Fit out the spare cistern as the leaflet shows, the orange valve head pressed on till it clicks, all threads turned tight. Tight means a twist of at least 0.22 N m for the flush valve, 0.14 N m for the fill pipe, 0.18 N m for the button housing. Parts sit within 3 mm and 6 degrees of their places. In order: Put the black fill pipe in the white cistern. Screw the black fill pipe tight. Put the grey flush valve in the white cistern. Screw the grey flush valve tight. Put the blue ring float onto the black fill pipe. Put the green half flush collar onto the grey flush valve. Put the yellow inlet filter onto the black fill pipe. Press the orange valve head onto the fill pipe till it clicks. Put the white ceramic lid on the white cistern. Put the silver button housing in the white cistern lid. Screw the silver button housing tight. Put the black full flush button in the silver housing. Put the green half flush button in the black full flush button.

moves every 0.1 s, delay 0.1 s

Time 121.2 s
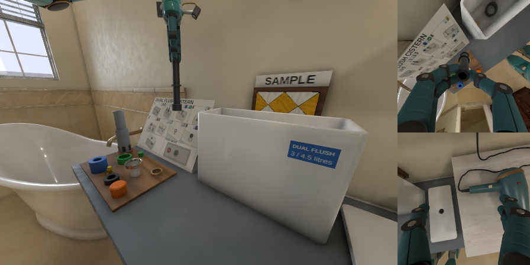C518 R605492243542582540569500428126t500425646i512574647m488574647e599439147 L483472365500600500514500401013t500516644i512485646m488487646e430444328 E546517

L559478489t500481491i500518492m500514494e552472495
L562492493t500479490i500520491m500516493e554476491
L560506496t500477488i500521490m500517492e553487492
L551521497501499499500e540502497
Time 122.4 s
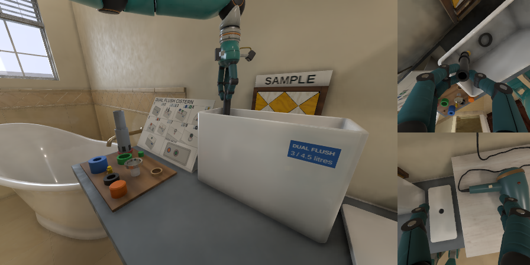C518 R605492243542581540569500428126t500425646i512574647m488574647e598439147 L520510360500600500517500401012t500515644i512485646m488487646e451453332 E546517

L500510500
L500504500t500483492i500517492m500512495
Lt500484493i500516493m500511495
L500500500
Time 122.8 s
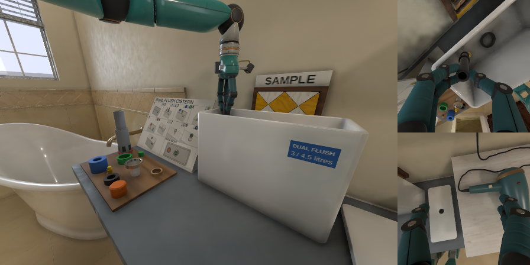C518 R605492243542581540569500428126t500425646i512574647m488574647e598439147 L520515360500600500517500401013t500516644i512485646m488487646e451454332 E546517

Lt500483493m500512495
hold
hold
L498506492501500500500
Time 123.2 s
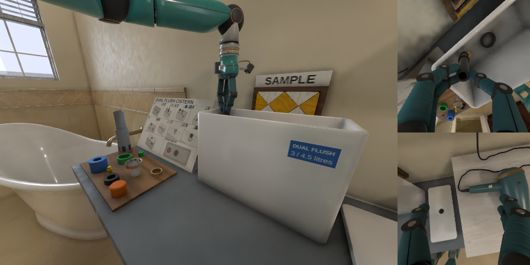C518 R605492243542581540569500428126t500425646i512574647m488574647e598439147 L520515360500600500517500401013t500516645i512485646m488487646e451454332 E546517

L495514485
L493518484502500500500
L494518486
L497516491501500500500
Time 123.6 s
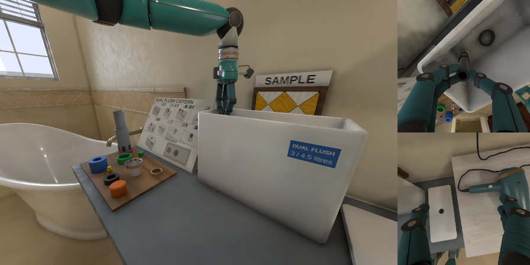C518 R605492243542581540569500428126t500425646i512574647m488574647e599439147 L518521355500600503517503401013t500516645i512485646m488487646e447455332 E546517

L500514497
L501512500
L500510501
L500506500
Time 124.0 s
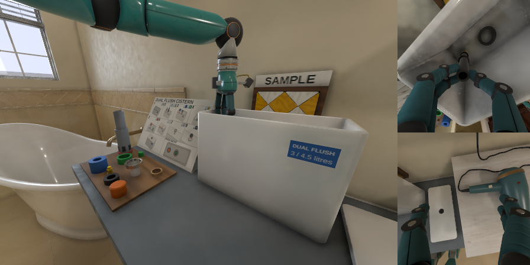C518 R605492243542581540569500428126t500425646i512574647m488574647e598439147 L518527353500600503517503401013t500516645i512485646m488487646e446458333 E546517

hold
hold
hold
L500504500
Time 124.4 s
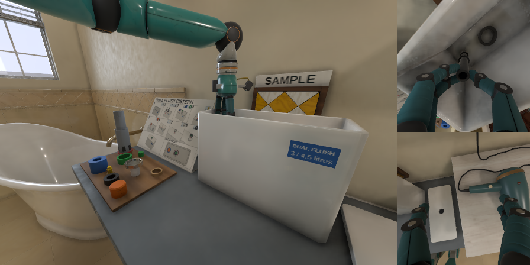C518 R605492243542581540569500428126t500425646i512574647m488574647e598439147 L518528353500600503516503401013t500516645i512485646m488487646e446458333 E546517

L500507500500503500500
L499505500500518501500
L499501501499535501500m500511496
L500501500499543501500e501501500
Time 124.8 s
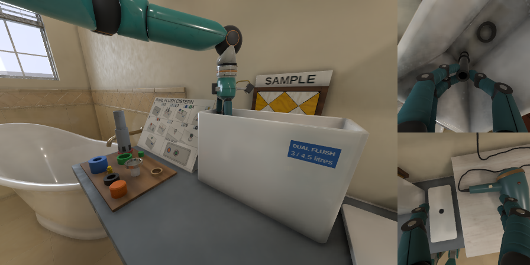C518 R605492243542581540569500428126t500425646i512574647m488574647e599439147 L518530353500600502489502401013t500516645i512485646m488487646e446460333 E546517

L500501500499544501500t500483493
L500501500499544501500t500482492i500517492m500512495
L500501500500544501500t500480490i500519491m500514494
L500501500500544500500t500478489i500521490m500516493
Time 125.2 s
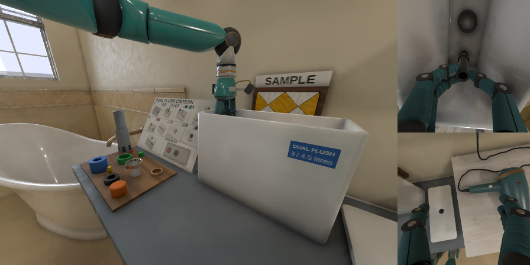C518 R605492243542582540569500428126t500425646i512574647m488574647e598439147 L518530354500600500430500429013t500516645i512485646m488487646e447461333 E546517

L500501500500543500500t500476488i500522490m500517493e500500500
L500500500500535500500t500476487m500518492
L500501500500526501500t500481491i500517493m500514495
L500501499500516501500t500493498i500506498m500505499
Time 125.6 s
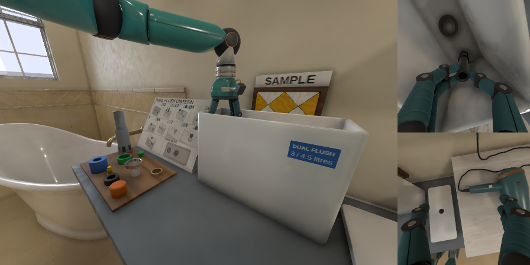C518 R605492243542581540569500428126t500425646i512574647m488574647e598439147 L518530354500600500403500475012t500516644i512485646m488487646e447461333 E546517

L500500499500507500500t500501500i500499500m500499500
L499501499500502500500t500502500i500498500m500498500
L499501499t500503500i500497500m500497500
Lt500503500i500497500m500497500
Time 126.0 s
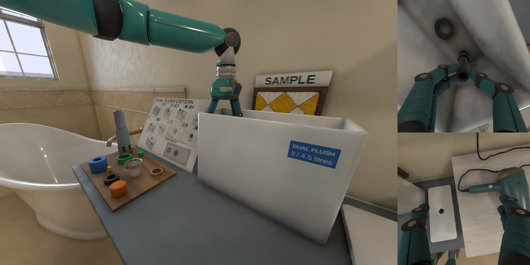C518 R605492243542581540569500428126t500425646i512574647m488574647e598439147 L517530354500600500402500481018t500518645i512482646m488484646e447461333 E546517

hold
Lt500501500
Lm500499499
L501499500502488501500m500500499
L501499499505468504500
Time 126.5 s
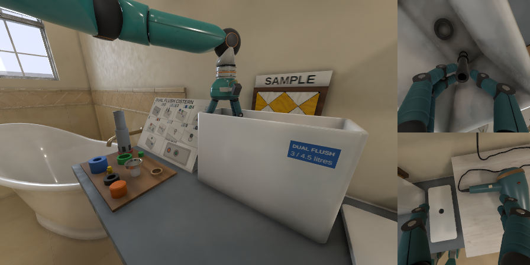C518 R605492243542581540569500428126t500425646i512574647m488574647e598439147 L517530354499600500402499478022t500520645i512480646m488481646e447461333 E546517

L502500498508454506500m500499500
L502500498510450505500t500501500m500498501e517493498
L502499499511449503500i500499500
L502500499512449502500m500498501
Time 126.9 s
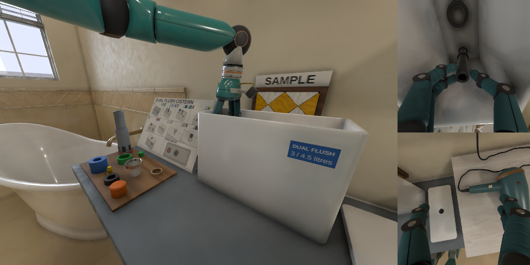C518 R605492243542582540569500428126t500425646i512574647m488574647e598439147 L518530353488599510438500422023t500521645i512480646m488481646e453459333 E546517

L501500499512450500500t500501500
L501499499511450496500e509497498
L501500500510450494500i500499500m500499500
L501500500509450493500
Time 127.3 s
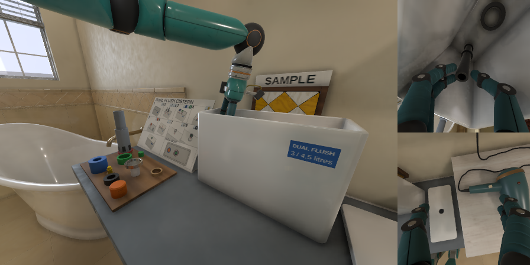C518 R605492243542581540569500428126t500425646i512574647m488574647e598439147 L518530353481597515509517402025t500522645i512479646m488479646e458458332 E546517

L501501500509450492500
L501499501510451492500e500497500
L500499501510451492500
L500499500509450492500
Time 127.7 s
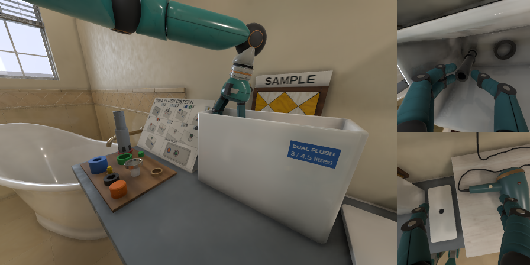C518 R605492243542582540569500428126t500425646i512574647m488574647e599439147 L519529353480597515575525439026t500522645i512479646m488479646e458458332 E546517

L500499501507460493500
L500500501504477496500
L500500500502489498500
L500500500502493499500e501496499
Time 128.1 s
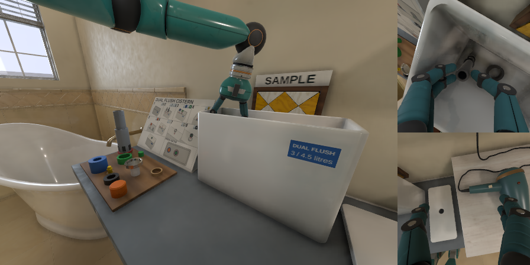C518 R605492243542581540569500428126t500425646i512574647m488574647e599439147 L519529353481597515596522484026t500522645i512478646m488479646e458458332 E546517

L501501499501494499500e505488497
L502501498501494499500e511471491
L500500500501494499500t500496500i500504500m500505500e514460486
L500498501501495499500e515462484
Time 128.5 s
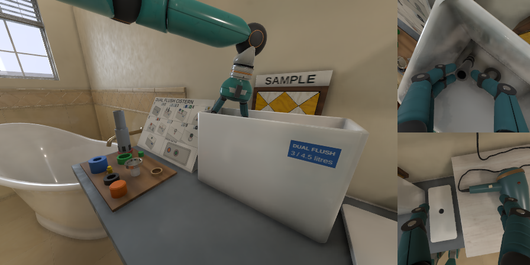C518 R605492243542581540569500428126t500425646i512574647m488574647e598439147 L519530353480597515598521494026t500522645i512479646m488479646e462447328 E546517

L499499502501496499500i500504500m500505500e513473487
Lt500496500i500504500m500504500
Lt500494498i500505498m500505498
Lt500486494i500511496m500511495
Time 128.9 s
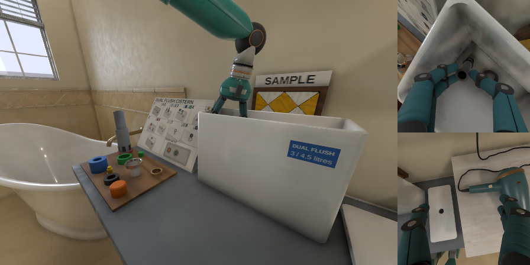C518 R605492243542582540569500428126t500425646i512574647m488574647e598439147 L519529353481597515598520499018t500518645i512483646m488484647e465440325 E546517

Lt500483492i500513495m500513494
L500499500499508502500t500484493i500511496m500512495
L500499500495528505500t500483493i500511496m500513495
L500499499492545507500t500484493e497503502
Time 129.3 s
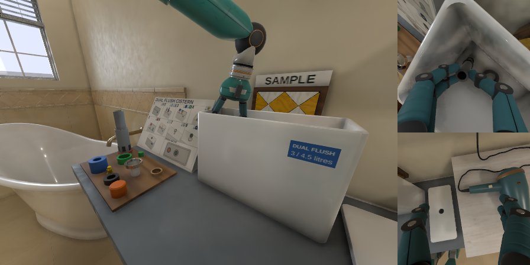C518 R605492243542581540569500428126t500425646i512574647m488574647e598439147 L519529353480597515597522488014t500516644i512485646m488485646e465441326 E546517

L499499499491551508500
L499499499490552509500m500513495
L499499500490552510500t500485494e498504502
L499499500491553509500
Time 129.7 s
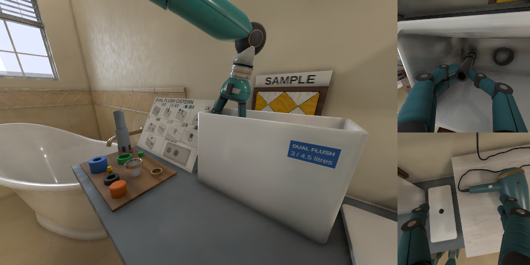C518 R605492243542581540569500428126t500425646i512574647m488574647e598439147 L519530353481597515557523422014t500516644i512485645m488485646e463443327 E546517

L498499500491553509500t500484493
L498499500490552509500m500514494e498502501
L499499500490552509500
L499499500491552509500t500481492i500511497m500515494
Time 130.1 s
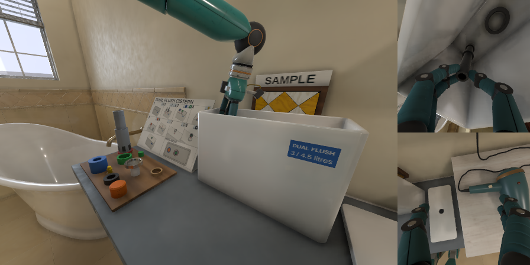C518 R605492243542581540569500428126t500425646i512574647m488574647e598439147 L518529353481597515481511403014t500516644i512486645m488485646e462445328 E546517

L499499500491552509500t500483492i500509497m500514494e498503502
L499499501490552509500t500488495i500505499m500510496
L499499501490553510500m500509496
L499499501490553509500e500502500
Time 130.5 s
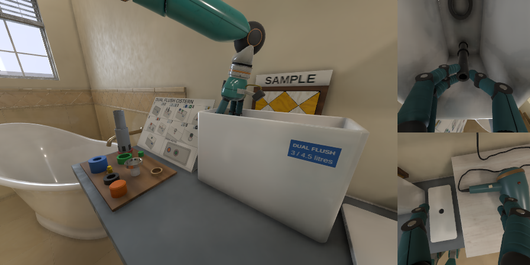C518 R605492243542581540569500428126t500425646i512574647m488574647e599439147 L518529353481597515417492445014t500517645i512485645m488486646e460447329 E546517

L499500501490552509500t500485494i500507499m500510496
L499500501491552509500t500483492i500509498m500511495
L500500501491552510500m500512495e501503501
L500500501491552510500
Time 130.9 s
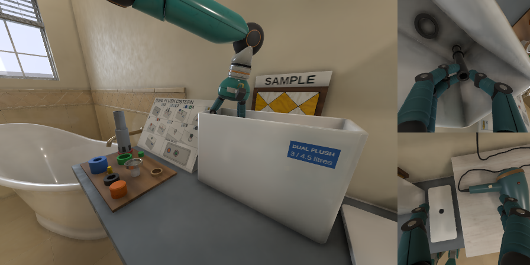C518 R605492243542581540569500428126t500425646i512574647m488574647e599439147 L518529354482597515405478523015t500517645i512484645m488486646e460448329 E546517

L500500501491552510500m500511496
L500500501491553509500e501502500
L500501501491553510500
L500501500491552510500
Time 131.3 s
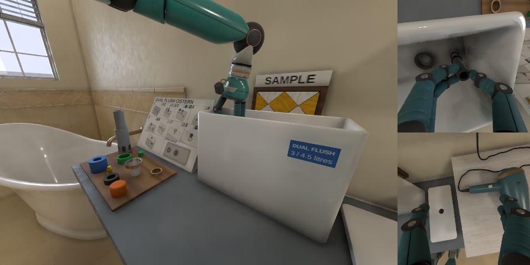C518 R605492243542581540569500428126t500425646i512574647m488574647e598439147 L518529354482597515454478586015t500517645i512485646m488485645e460450330 E546517

L500501500491552510500e502502501
L500501500491552509500
L500501500491553509500
L500500500491553509500e501502500
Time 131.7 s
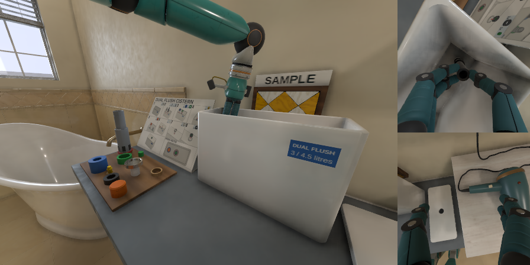C518 R605492243542582540569500428126t500425646i512574647m488574647e599439147 L519529354481597515532492594014t500516645i512485646m488485645e459451330 E546517

L500500500491552509500
L500501499492547508500i500511495m500513496
L500501499494536507500
L499500499496523505500t500491496i500507497m500508497e502498499
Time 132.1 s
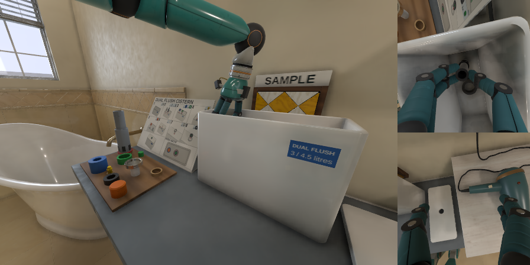C518 R605492243542581540569500428126t500425646i512574647m488574647e598439147 L519529354481597515587510548014t500515644i512484647m488485646e460452331 E546517

L499500499498512502500t500499500i500501500m500502500
L499500500499505501500t500501500i500499500m500499500
Lt500502501i500498500m500497500
Lt500503500i500497500m500496500
